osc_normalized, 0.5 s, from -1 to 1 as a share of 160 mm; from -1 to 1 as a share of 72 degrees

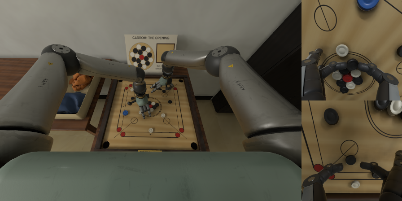R 649 -109 27, 0 1 -100, -8 100 1, 37, tips 0 -29 129, 23 102 130, 0 26 131, -23 103 129. L 488 59 15, -6 -2 -100, 91 42 -6, 24, tips 0 23 129, 23 -78 145, 0 -18 130, -23 -78 145. Base. Head 0 57. Camera 126 0 678, 54 0 -84, 0 -100 0

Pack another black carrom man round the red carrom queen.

[0.000, 0.000, 0.000, 0.000, 0.000, 0.000, 0.41, 0.000, 0.000, 0.000, 0.000, 0.000, 0.000, 0.000, 0.000, 0.000, 0.000, 0.000, 0.000, 0.007, -0.029, -0.055, 0.000, 0.000, 0.000, 0.59, 0.000, 0.043, 0.019, 0.000, 0.000, 0.000, 0.000, -0.048, 0.014, 0.000, 0.000, 0.000, 0.000, 0.000, 0.000, 0.000, 0.000]
